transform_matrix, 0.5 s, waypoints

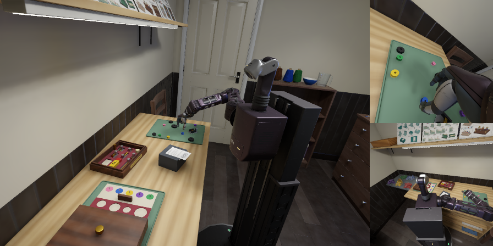R 259 -499 72, 0 0 -100, 46 -89 0, 27, tips 13 12 104, 13 66 105, 5 37 62, -8 34 55, -18 33 50. Base. Camera 566 743 669, -24 -88 -41, -97 22 8
matrix: 0.889 0.457 0.003 0.259 0.457 -0.889 -0.002 -0.499 0.002 0.003 -1.000 0.072; gripper: 0.027; thumb: 0.013 0.012 0.104; index: 0.013 0.066 0.105; middle: 0.005 0.037 0.062; ring: -0.008 0.034 0.055; little: -0.018 0.033 0.050
base: 0.000 0.000 0.000

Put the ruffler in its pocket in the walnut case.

matrix: 0.944 0.331 0.003 0.152 0.331 -0.944 0.001 -0.546 0.003 0.000 -1.000 0.060; gripper: 0.026; ring: -0.008 0.033 0.055; little: -0.018 0.032 0.050
